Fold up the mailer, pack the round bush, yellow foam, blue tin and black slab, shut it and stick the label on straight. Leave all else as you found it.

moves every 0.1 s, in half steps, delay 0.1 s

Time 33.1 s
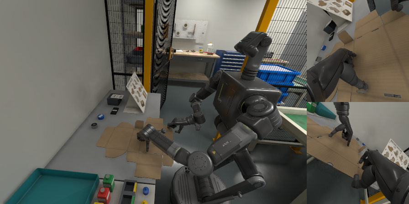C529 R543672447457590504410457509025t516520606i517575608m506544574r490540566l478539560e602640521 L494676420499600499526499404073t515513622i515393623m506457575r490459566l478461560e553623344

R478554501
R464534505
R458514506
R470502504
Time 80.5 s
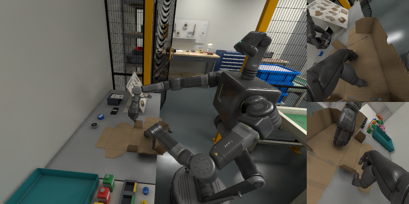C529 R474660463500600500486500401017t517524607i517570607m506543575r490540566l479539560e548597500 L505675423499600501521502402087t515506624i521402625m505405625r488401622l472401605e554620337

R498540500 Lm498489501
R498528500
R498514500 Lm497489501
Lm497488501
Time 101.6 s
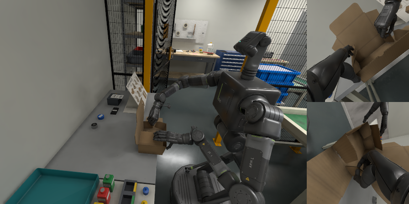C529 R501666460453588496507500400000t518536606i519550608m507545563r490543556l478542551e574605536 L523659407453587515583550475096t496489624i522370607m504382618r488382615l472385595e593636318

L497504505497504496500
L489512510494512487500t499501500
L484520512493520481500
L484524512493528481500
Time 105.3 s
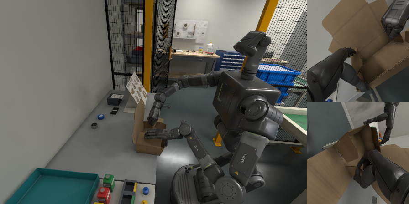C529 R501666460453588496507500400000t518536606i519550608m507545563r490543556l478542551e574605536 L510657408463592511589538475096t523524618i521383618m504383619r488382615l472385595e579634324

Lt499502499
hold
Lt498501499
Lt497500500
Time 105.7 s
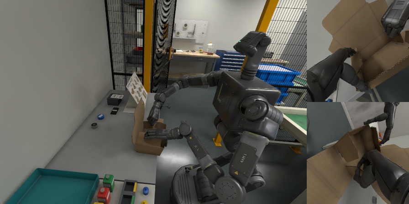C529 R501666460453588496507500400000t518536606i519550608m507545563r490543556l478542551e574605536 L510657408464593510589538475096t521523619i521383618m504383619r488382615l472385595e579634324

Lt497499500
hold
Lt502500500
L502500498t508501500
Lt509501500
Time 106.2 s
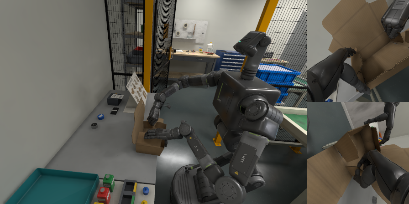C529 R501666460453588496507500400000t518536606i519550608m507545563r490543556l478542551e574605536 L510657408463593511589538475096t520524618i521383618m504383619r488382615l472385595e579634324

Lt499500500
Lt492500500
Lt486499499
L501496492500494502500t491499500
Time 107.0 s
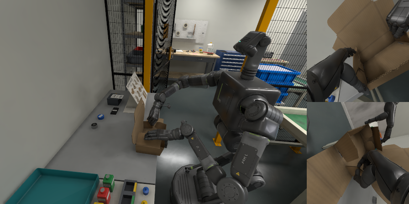C529 R501666460453588496507500400000t518536606i519550608m507545563r490543556l478542551e574605536 L510655404458590508589543483096t519524618i521383617m504383619r488382615l472385595e583635323

Lt509500499
Lt509501499
L498500498t505500499
hold
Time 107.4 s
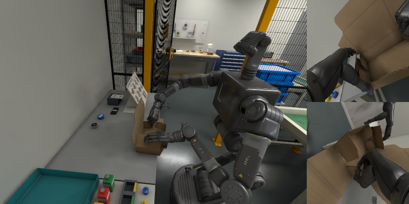C529 R501666460453588496507500400000t518536606i519550608m507545563r490543556l478542551e574605536 L509655401454588507588547488096t530525617i521383617m504383619r488382615l472385595e585636322

Lt495499500
Lt492500501
Lt492500501
hold
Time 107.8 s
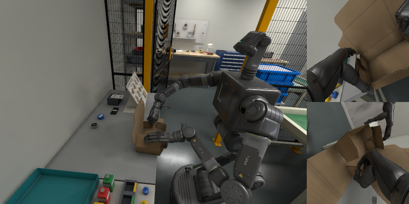C529 R501666460453588496507500400000t518536606i519550608m507545563r490543556l478542551e574605536 L509656401454588507588547488096t527525617i521383617m504383619r488382615l472385595e585636322

hold
Lt507494502
Lt507489504
Lt501489505
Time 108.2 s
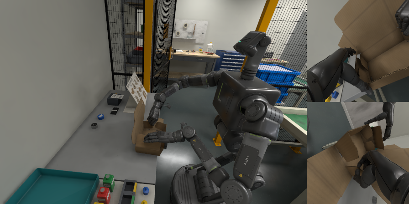C529 R501666460453588496507500400000t518536606i519550608m507545563r490543556l478542551e574605536 L509656401454588506588547488096t526523619i521383617m504383619r488382615l472385595e585636322

Lt493492504
Lt488495502
Lt485496501
Lt485496500
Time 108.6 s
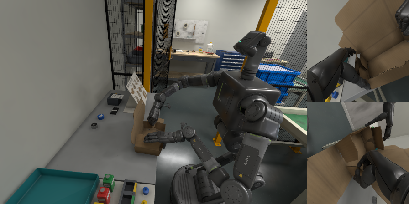C529 R501667460453588496507500400000t518536606i519550608m507545563r490543556l478542551e574605536 L509656401454589506588547488096t519514623i521383617m504383619r488382615l472385595e585636322

hold
Lt498499500
Lt509500501
Lt519501501
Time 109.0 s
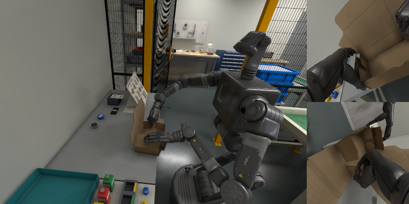C529 R501667460453588496507500400000t518536606i519550608m507545563r490543556l478542551e574605536 L509656401454588506588547488096t510513622i521383617m504383619r488382615l472385595e585636322

Lt519501500
Lt520501499
L499498506500492500500t488510493i500502501m500500501r500501500l500501501
L496498517500478502500t483511492
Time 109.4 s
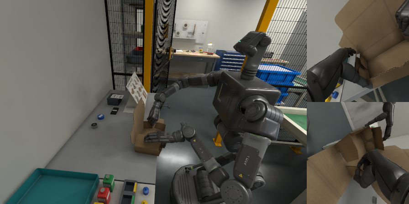C529 R501667460453588496507500400000t518536606i519550608m507545563r490543556l478542551e574605536 L509656401454588506588547488096t531515622i521383617m504383619r488382615l472385595e585636322

L496498525500464502500t482511492e485542581
L494498529500458502500t495504497i500502501m500501500
L496496529500458500500t502495503i500504502m500502501
L500498530500458500500t504487507i500507503m500504501r500506504l500505504
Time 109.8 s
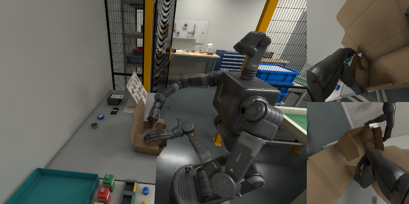C529 R501667460453588496507500400000t518536606i519550608m507545563r490543556l478542551e574605536 L508655405453588494587548511096t512525615i521385619m504384620r488383615l472386595e582644339

L502500530500458502500t503482507i500509503m500505501
L504502530498458502500t501489504i500506502m500503500
L503500524498466500500t501498501i500502501m500502501r500503502l500503502
L502500514500480500500t502504499i500499500m500500501
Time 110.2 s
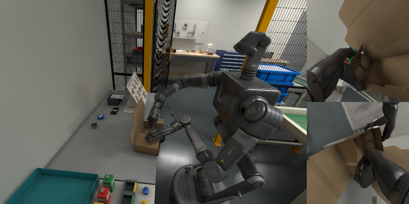C529 R501667460453588496507500400000t518536606i519550608m507545563r490543556l478542551e574605536 L509655410455588482581548533096t511512621i521392621m504388620r488389619l472392600e581648358

Lt503506498m500499501r500502501l500502501
Lt503502499m500500501r500503502l500502502
Lt503501500
Li500499500r500502501
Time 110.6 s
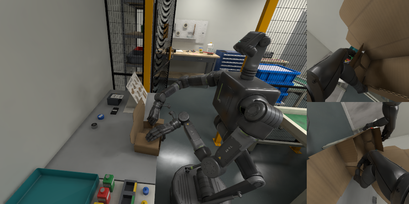C529 R501667460453588496507500400000t518536606i519550608m507545563r490543556l478542551e574605536 L509655411456588481580548536096t513517619i521390621m504388622r488392621l472395602e581648360

L500498500t502501500
L500498502500508498500t502492503i500504502m500503501e494496485
L499498504502524498500t502477505i500512504m500507501
L501500506501534496500t502461505i500521505m500511502
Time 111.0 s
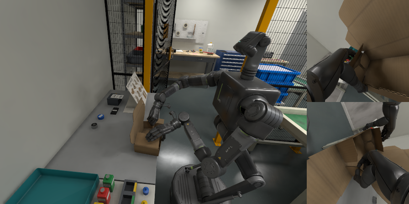C529 R501667460453588496507500400000t517536606i519550608m507545563r490543556l478542551e574605536 L509655411456588482581548533096t513515620i521391622m504390622r488393622l472397603e581648359

L503502508503534493500t502464502i500520504m500510501
L506504511503530490500t502471500i500527502m500518502r500502500l500499500
L504510512504532483500t503476496i500527498m500521500r500507500l500504502
L502512512503532479500t503485497m500518500r500512500l500508504
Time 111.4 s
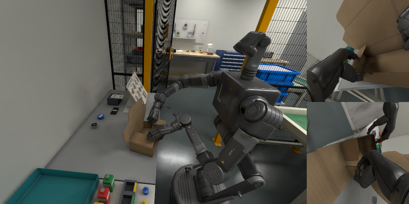C529 R501667460453588496507500400000t517536606i519550608m507545563r490543556l478542551e574605536 L510656414458590493589543515050t513477624i521418627m504407625r488394622l472396603e581647351

L501514510503530477500t503484495i500514497m500518499r500515500l500512506
L503514508502522475500t503490496i500509498m500515499r500517500l500515505e482486484
L505518503500510474500t503494498i500506499r500517500l501517503e482490499
L504518501500500472500t503501501i500501500m500507500r500517500l501517501
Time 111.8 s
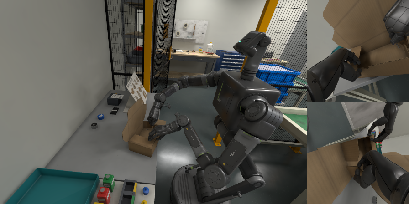C529 R501667460453588497507500400000t517536606i519550608m507545563r490543556l478542551e574605536 L511659416472596501596528499015t513463620i520437623m504429624r488414622l472412609e579645346

L504520499500494474500t503505502i500498501r500517500l500516500
L505518495499494480500t502507502m500502501r500516500l500514499
L507514493t501506502i500498501r500512500
L509504493500504488500t500505502m500500501l500505500
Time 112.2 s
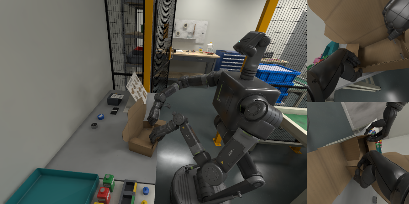C529 R501667460453588496507500400000t517536606i519550608m507545563r490543556l478542551e574605536 L512663416486599499599514501020t515469622i520436624m504434624r488436622l473434609e576644348

L511496490501510476500t500518502i500488502m500490501r499492501l499490502
L510488488499514466500t500509501i501491501m500493501r499486500l500492500
L508484489498516460500t500511500i500488500m500489500r500480499l500485499
L503484492496516458500t500510500i500488500m500488500r501482499l501486499
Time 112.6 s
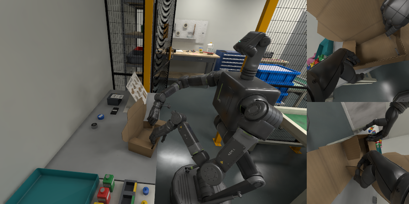C529 R501667460453588496507500400000t517536606i519550608m507545563r490543556l478542551e574605536 L515662414506600499600494493041t515482624i521426625m504425625r487426621l472425610e573642349

L495484495496514458500m500490500r501483499l501490500
L492484497494512458500r500484499l500496500
L490484497494512458500l500499500
L492488497495510466500
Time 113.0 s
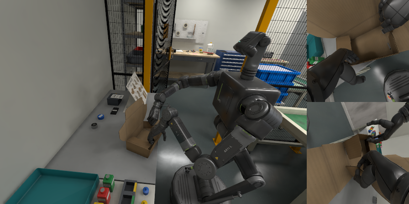C529 R501667460453588496507500400000t517536606i519550608m507545563r490543556l478542551e574605536 L515659413530595494594470486060t515491624i521416626m504416625r488410620l473414610e566638352

Lr500497500
hold
Lr499500501
Lr499501501
L500498498r499503501
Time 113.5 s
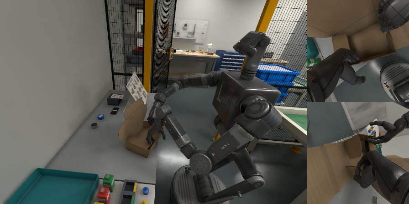C529 R501667460453588496507500400000t517536606i519550607m507545563r490543556l478542551e574605536 L515658413540591492590459483061t515491624i521416626m504415625r488408621l473413610e561635356

L493496491r500504501
L486494484r500504501
L481492479r500503501
L479492479
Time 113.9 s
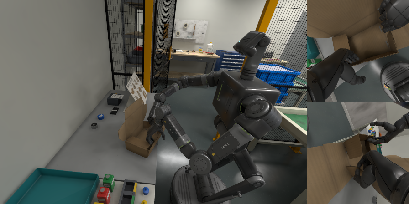C529 R501667460453588496507500400000t517536606i519550607m507545563r490543556l478542551e574605536 L513657412540591492590459483061t515491624i521416626m504415625r488414622l473413610e560634355

L479492479r499500500
L481492481
L488494486r499498500
hold
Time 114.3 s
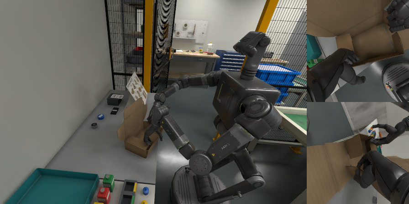C529 R501667460454588496507500400000t517536606i519550607m507545563r490543556l478542551e574605536 L509656408540591492590459483061t515491624i521416626m504415625r487417622l473413610e559633354

Lr500496500
hold
Lr500495500
L495500505
L484500512r499495500
L473500520r499495500e476480514
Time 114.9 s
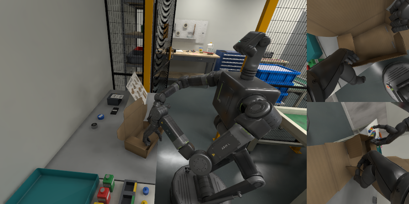C529 R501667460454588496508500400000t517536606i519550607m507545563r490543556l478542551e574605536 L508656408540591492590459483061t515491624i521416626m504415625r488416622l473413610e559632354

L469500523e469470509
L469500523r500495500e466464505
L469500523e469464507
L474500518e477472505
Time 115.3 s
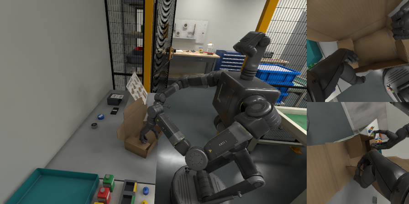C529 R501667460454588496508500400000t517536606i519550607m507545563r490543556l478542551e574605536 L503656412540591491590459483061t515491624i521416626m504415625r487414621l473413610e554628356

hold
hold
Lr500498500
hold
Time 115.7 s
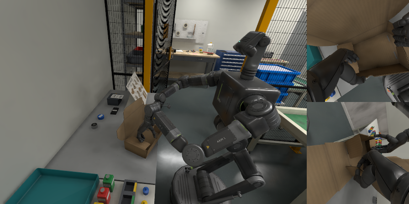C529 R501667460454588496508500400000t517536606i519550607m507545563r490543556l478542551e574605536 L499656415540591492590459483061t515491624i521416626m504415625r487413621l473413610e550624357

L500498498t500503500i500497500m500497500r500496500l500497499
L496496501500494500500t500508500i500491500m500491500r500489500l500494498
L492494501500490500500t500514500i500486500m500486500r500482499l500491497e490488499
L490492501500486500500t500517499i500487500m500483500r500475498l500489495e486482498
L488494500500486500500t500517496i500484496m500483497r500476495l500489494e488482498
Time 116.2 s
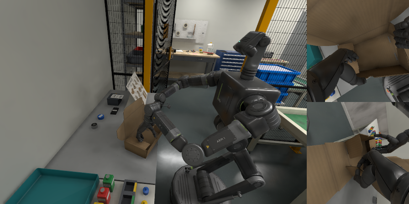C529 R501667460454588496507500400000t517536606i519550607m507545563r490543556l478542551e574605536 L498655415540591493590459486077t515499625i521407626m504407626r488406622l473407608e550623357

L490494501502486500500t500517493i500484493m500483494r500474490l500487492e493490505
L492494503502488500500i500487493m500488494r499480490l499489493e493492507
L494494503500488498500r499484489l499491494e493492505
L496492503500488500500i500497498r498492493l499495496
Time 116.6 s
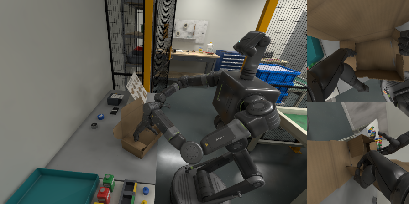C529 R501667460454588496508500400000t517536606i519550607m507545563r490543556l478542551e574605536 L496654416540591497591460494096t515520619i521387620m504386621r489377614l473392599e548621357

L502494502500490502500r498496496l500497498e495492495
L508498501501492504500r498498498
L514502498501496506500r498501500l500499500
L516504498501496506500r498504502
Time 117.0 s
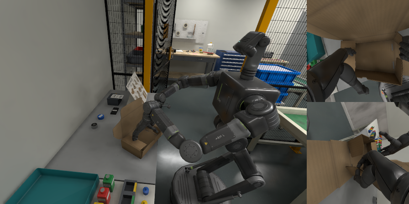C529 R501667460454589496508500400000t517536606i519550607m507545563r490543556l478542551e574605536 L496653417539592499592461500096t515522618i521385618m504384619r488369607l472386595e547619357

L518504499501496506500r499506504e506506487
Ri503485488 L516504500499496508500r500509506
L514510500499496518500t501500500r501510506
L514516500498498531500m500500501r501507504
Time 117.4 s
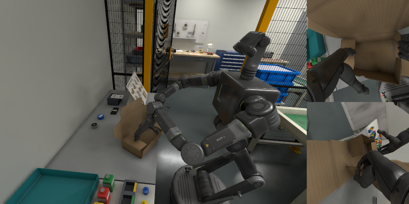C529 R501667460454589496508500400000t517536606i520550607m507545563r490543556l478542551e574605536 L499654417533594500594467503096t515522617i521385618m504383619r487377612l472387596e549622353

L514522500500498538500r501505503
L514524500500498540500
L510524499500498538500t499500500r500501501e538536480
L508520499499498536500
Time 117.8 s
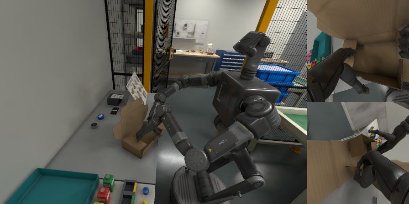C529 R501667460454588496508500400000t517536606i520550607m507545563r490543556l478542551e574605536 L500658417512599500599488504096t516522618i521385618m504384620r488383616l472387596e554626349

L506520499499500535500
L504518499499500533500
L502512502499494520500
L501504506501486508500
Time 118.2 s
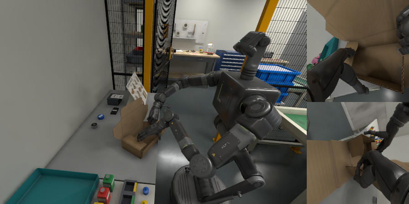C529 R501667460454588496508500400000t517536606i520550607m507545563r490543556l478542551e574605536 L500663418486599499599514505096t515522618i521385618m504384620r487383616l472387596e560632346

L497500510500482500500m499500499
L497500510500482500500
L499498506500488500500
hold
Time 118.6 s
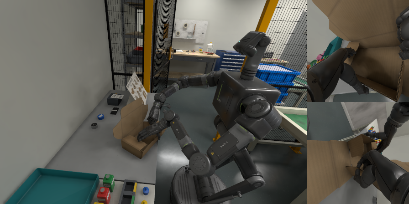C529 R501667460454588496508500400000t517536606i520550607m507545563r490543556l478542551e574605536 L499663419484599497597516516096t515522618i521385618m504383619r487383616l472387596e560633352

hold
Lm500501501
hold
L499500492500506500500t501501500
L497502480501516504500
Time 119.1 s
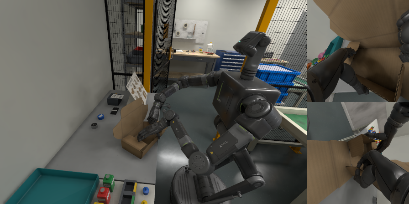C529 R501667460454588496508500400000t517536606i520550607m507545563r490543556l478542551e574605536 L500663419485599497597516517096t514522617i521385618m504383619r487383616l472387596e560633352

L495502468499522506500t501500500
L495504462499526506500
L495502464501524506500
Rt502514493 L499502468501520506500
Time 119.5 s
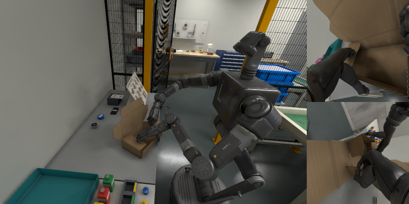C529 R501667460454588496508500400000t517536606i520550607m507545563r490543556l478542551e574605536 L498663415481598499598519504096t516522617i521385618m505384619r487383616l472387596e562632343

L513502480501508504500t499500500
L532502495500492502500e510508497
L544500508502478500500m498502501
L549498515502474500500
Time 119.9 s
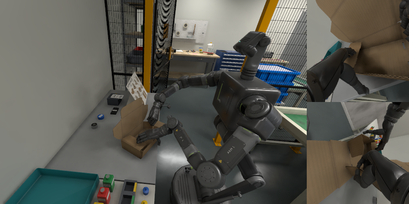C529 R501667460454588496508500400000t517536606i520550607m507545563r490543556l478542551e574605536 L501664412477597500597523499096t515522617i521385618m504382619r487383616l472387596e565633338

L547500517500472498500
L547500519500472498500m500503501
L546500522500472498500
L544498524500472500500
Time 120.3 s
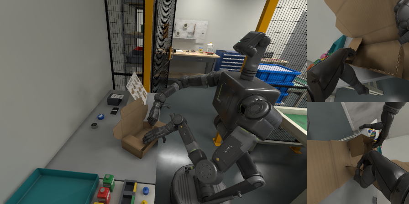C529 R501667460454588496508500400000t517536606i520550607m507545563r490543556l478542551e574605536 L510664415478598497596522517096t515522617i521385618m503383620r487383616l472387596e567638347

L542498526498472500500
L540500528498472500500m500499499
L532498524500478500500m501499499
L518498514
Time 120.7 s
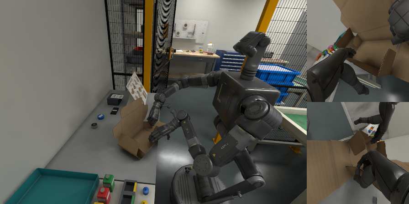C529 R501667460454588496508500400000t517536606i520550607m507545563r490543556l478542551e574605536 L517664419479597492592523533096t515522617i521385618m503385620r487383616l472387596e569641356

L506498501
Lm500499500
hold
hold
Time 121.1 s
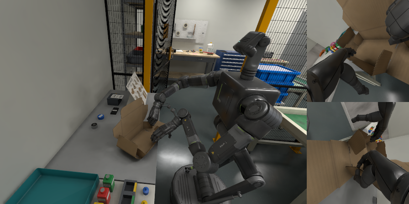C529 R501667460454588496508500400000t517536606i520550607m507545563r490543556l478542551e574605536 L520664421479597492590522537096t515522618i521385618m504384619r487383616l472387596e569642360

hold
L490488489501514494500e486486474
L479476479503528490500
L471470470504538487500
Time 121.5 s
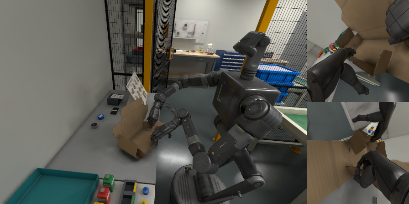C529 R501667460454588496508500400000t517536606i520550607m507545563r490543556l478542551e574605536 L519663420481598493592520533096t515522618i521385618m504383619r487383616l472387596e569641358

Ri503486489 L471476470504540485500
L471488466502540486500
L470498462500540488500
L472506458501540490500
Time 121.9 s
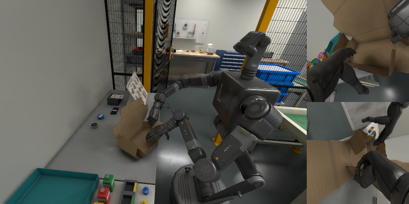C529 R501667460454589496508500400000t517536606i519550607m507545563r490543556l478542551e574605536 L513659415489599498599511507096t515522618i521385618m504383619r487383616l472387596e566636346

L474508457501540490500
L480520460501536490500
L489534465501530490500
L500550472501524492500e516486457
